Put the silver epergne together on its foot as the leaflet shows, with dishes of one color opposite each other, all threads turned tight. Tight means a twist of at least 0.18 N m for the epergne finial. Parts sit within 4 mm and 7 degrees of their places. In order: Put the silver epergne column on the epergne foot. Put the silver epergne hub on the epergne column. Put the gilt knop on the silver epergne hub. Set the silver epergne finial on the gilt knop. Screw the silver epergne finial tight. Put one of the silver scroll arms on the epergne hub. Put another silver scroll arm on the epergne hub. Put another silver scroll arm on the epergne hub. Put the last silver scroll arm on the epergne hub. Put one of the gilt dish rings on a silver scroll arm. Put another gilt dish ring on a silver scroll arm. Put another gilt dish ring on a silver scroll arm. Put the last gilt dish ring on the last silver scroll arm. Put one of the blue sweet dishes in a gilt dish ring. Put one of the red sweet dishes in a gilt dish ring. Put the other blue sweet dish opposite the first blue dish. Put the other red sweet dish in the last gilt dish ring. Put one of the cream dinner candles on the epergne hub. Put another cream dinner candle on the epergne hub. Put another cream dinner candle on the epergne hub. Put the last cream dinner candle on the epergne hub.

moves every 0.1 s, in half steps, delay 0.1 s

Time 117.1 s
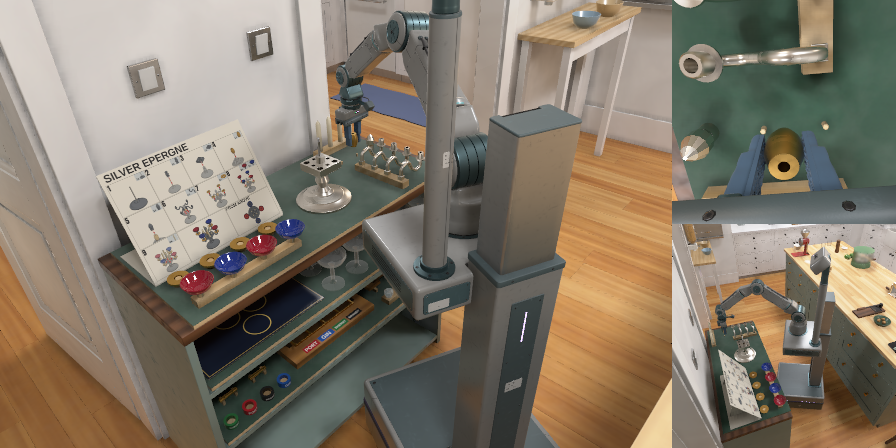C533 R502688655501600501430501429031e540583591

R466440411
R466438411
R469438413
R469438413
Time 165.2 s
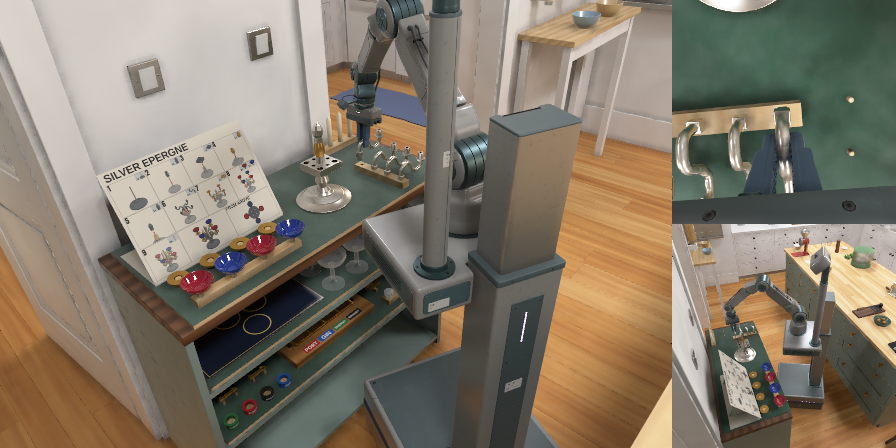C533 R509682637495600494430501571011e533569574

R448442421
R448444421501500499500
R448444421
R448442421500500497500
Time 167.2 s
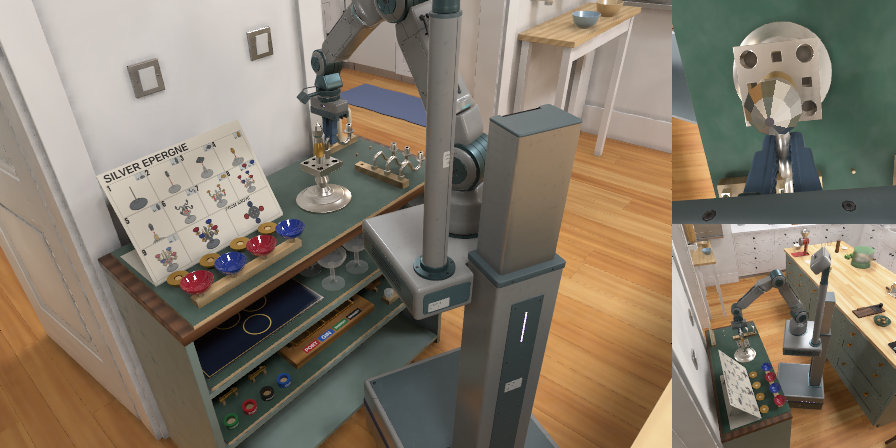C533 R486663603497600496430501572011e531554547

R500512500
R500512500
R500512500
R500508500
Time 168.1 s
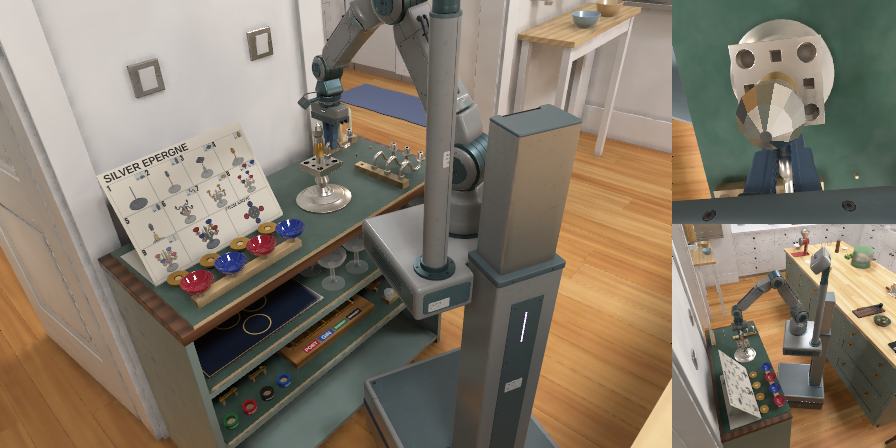C533 R486667603497600496430501572011e530555549

hold
hold
R500490500
R501472501
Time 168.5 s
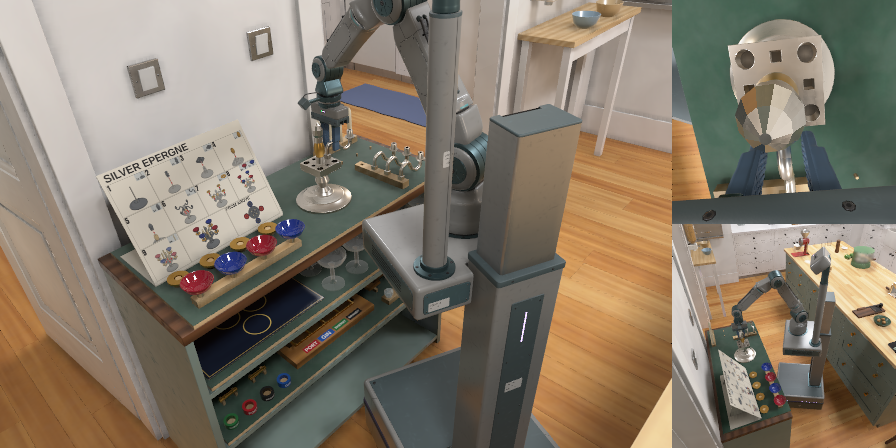C533 R486667603497600496430501572030e530556549

R509448505
R524428512
R548432522
R575456537499500501500
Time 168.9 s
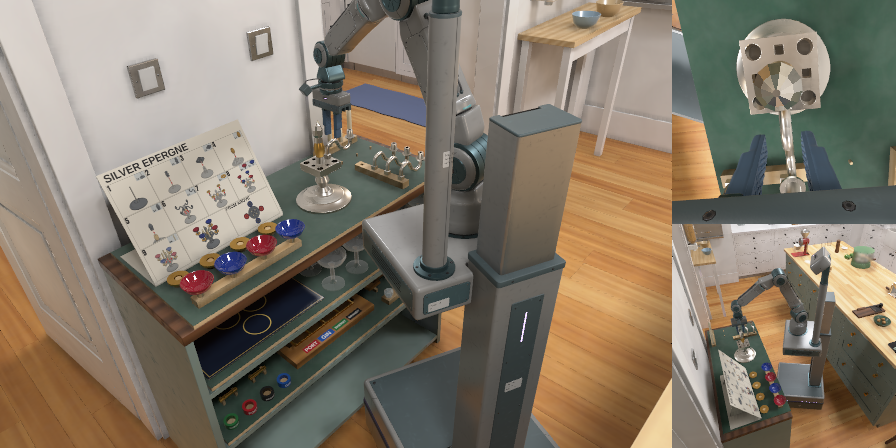C533 R489656604497600496430501572030e534553546

R592486548
R599504549
R596520546
R592536545499500501500
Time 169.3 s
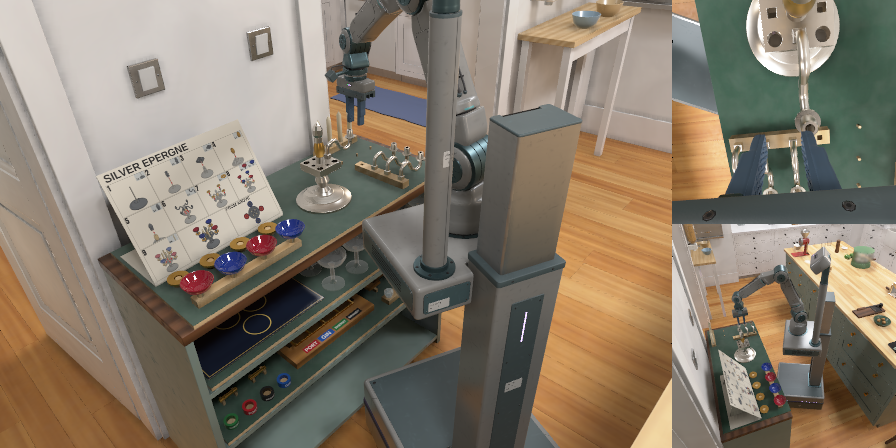C533 R507653613496600495430501572030e541551546

R586554542
R579568538
R571578533
R563582532500500500500
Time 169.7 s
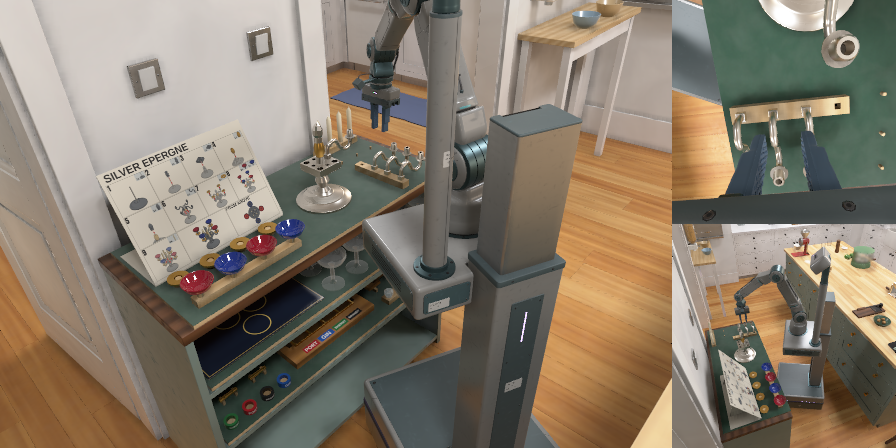C533 R524664621495600494430501572030e544553554

R556576528
R545560522500500500500
R529538513500500500500
R513516507
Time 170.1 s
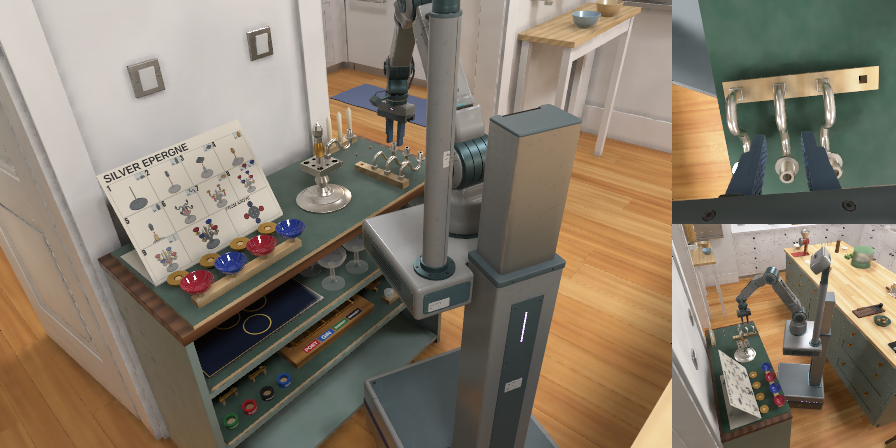C533 R535679626495600494430501572030e544559565

R501504501
hold
hold
hold
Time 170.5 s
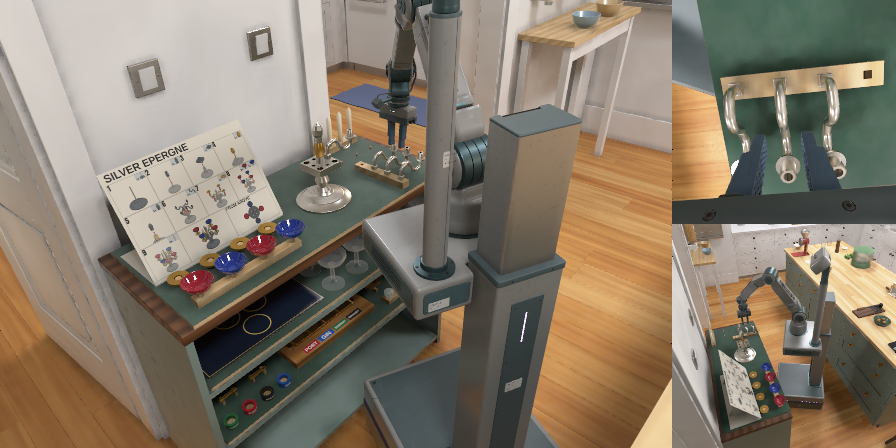C533 R536680626495600494430501572030e544560567

R491510489
R481524479500498500500
R476542475
R479552478500498500500
R488552486
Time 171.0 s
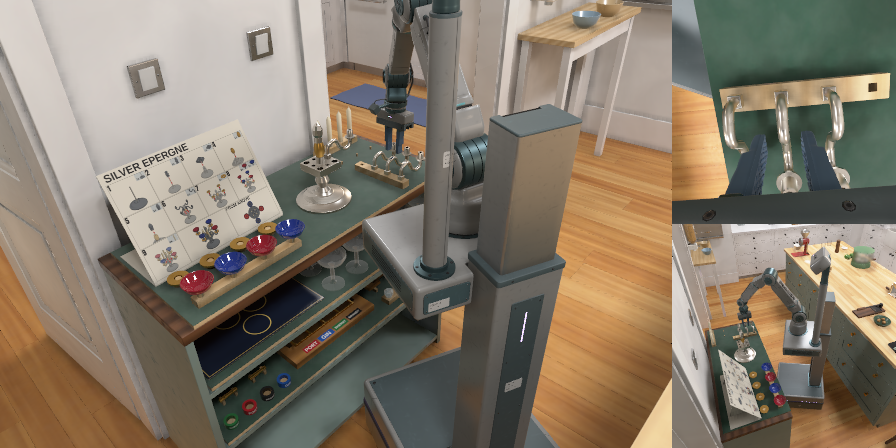C533 R533684623495600494429501571030e542561568

R496544493
R500526500
R500510500
hold
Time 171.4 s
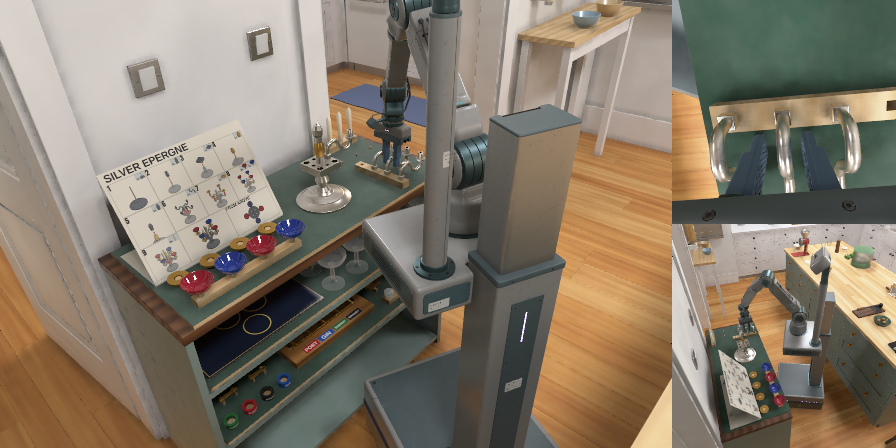C533 R531693621495600494429501571030e540564572

R500500500500500500470
R500500500
hold
hold
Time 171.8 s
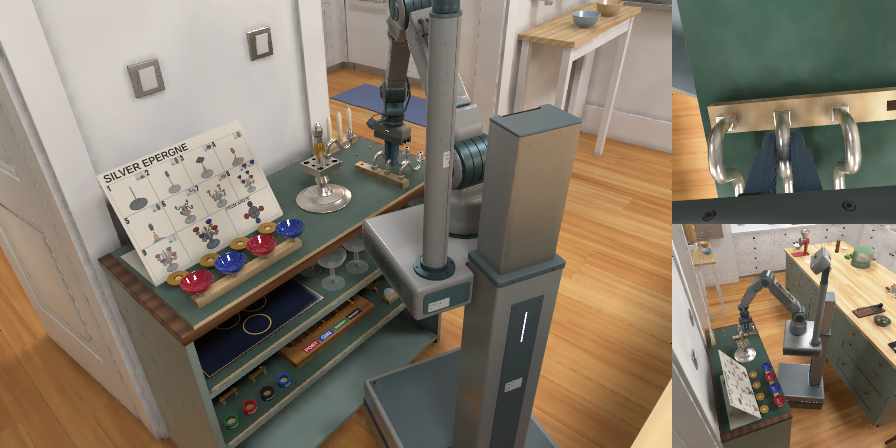C533 R531693621495600494429501571011e540564572

hold
hold
R500478500
R496454502500498500500
R483428509500486500500
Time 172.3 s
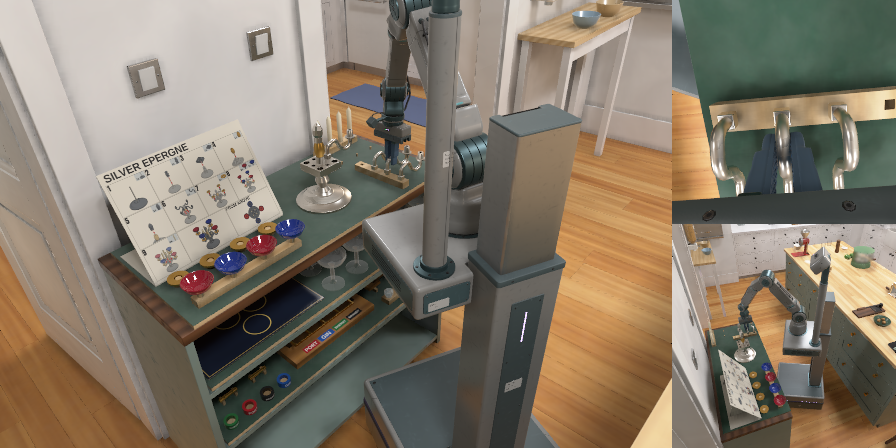C533 R531689622495600494429501570011e541562570

R464414518500472500500
R447410530500458500500
R435414535500448500500
R426422535501444499500
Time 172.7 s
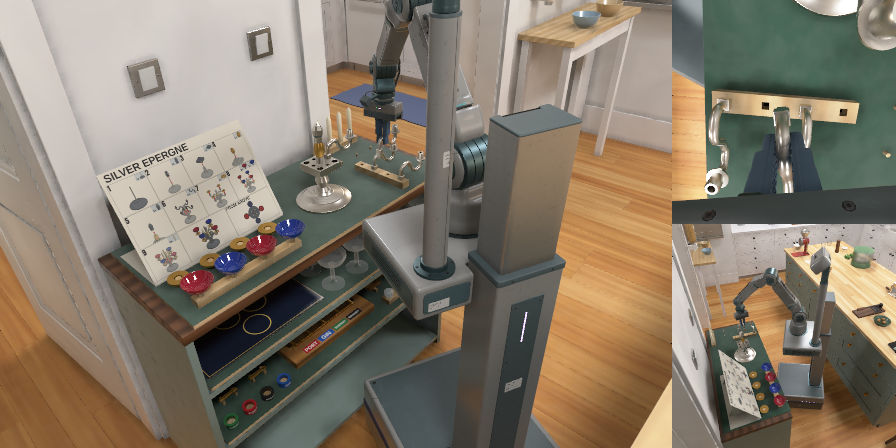C533 R523674626497600493415501553011e541559565

R421426533503442500500
R413434523501440501500
R408444513500438500500
R401464495500440500500
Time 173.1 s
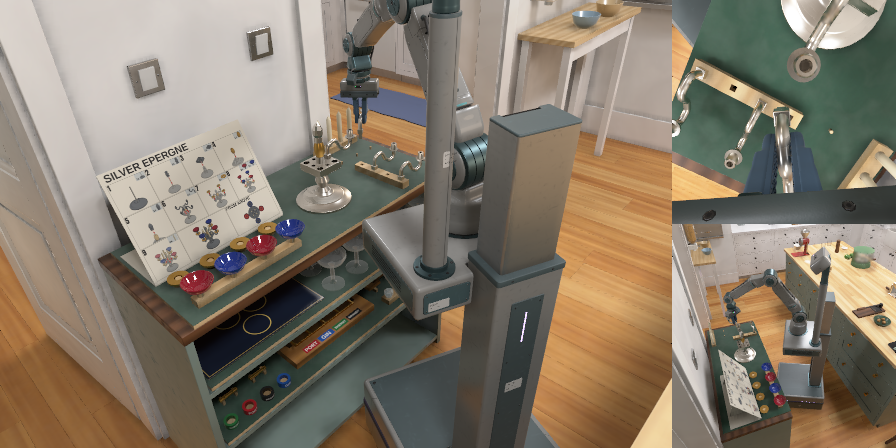C533 R507659632500600493401501514011e538560564

R394480476501442501500
R399492456501444501500
R407496441501442501500
R421500424501442501500
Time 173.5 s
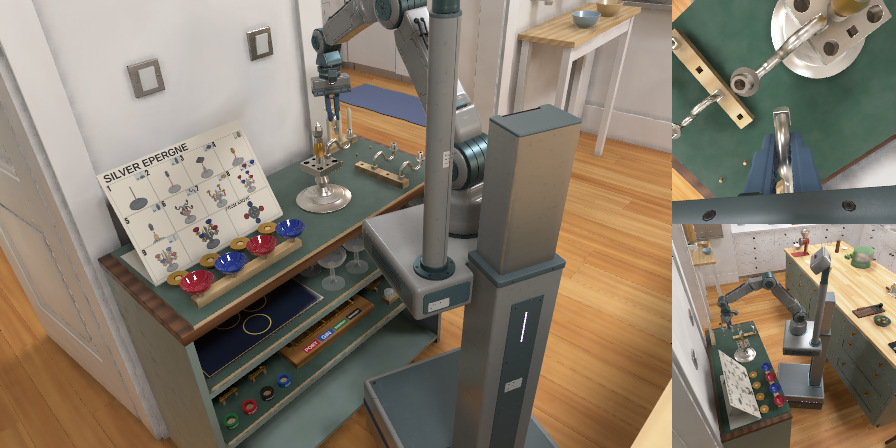C533 R486656626502600494404501473011e532562564

R433500410501444501500
R444500404501446501500
R454504411500450500500
R469520439500466500500
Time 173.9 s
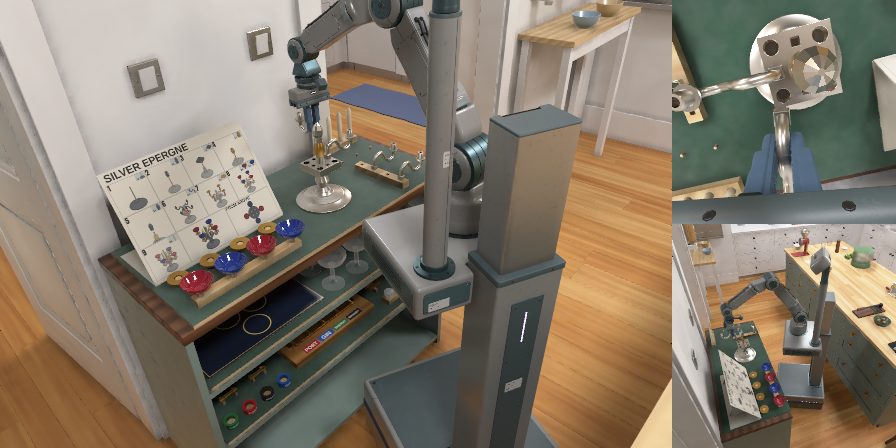C533 R472656609504600496422500438011e529560558

R485532472500484500500
R497528492
hold
hold
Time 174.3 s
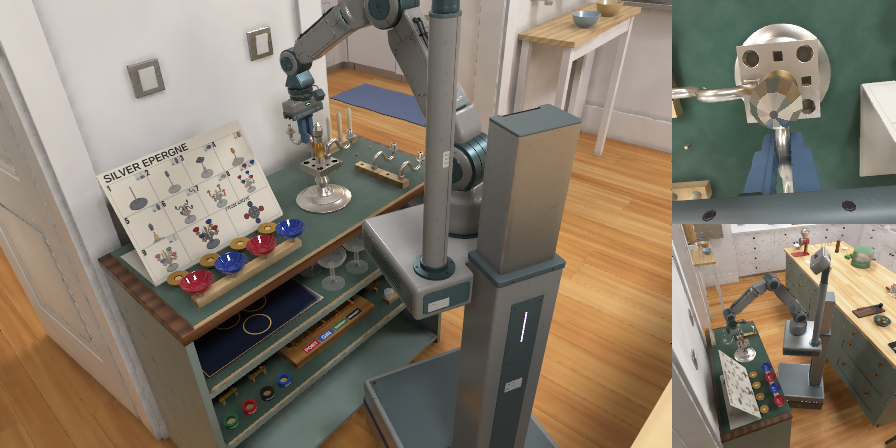C533 R469661603505600496429500429011e527560556

hold
hold
R500504500
R500508500
R500510500500498500500
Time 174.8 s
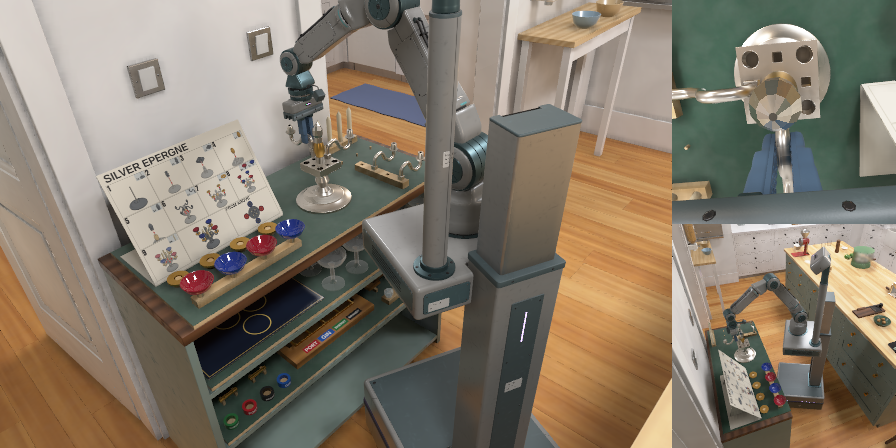C533 R469661603504600496429500429011e527560556

R500510500
R500512500
R500512500
R503512500
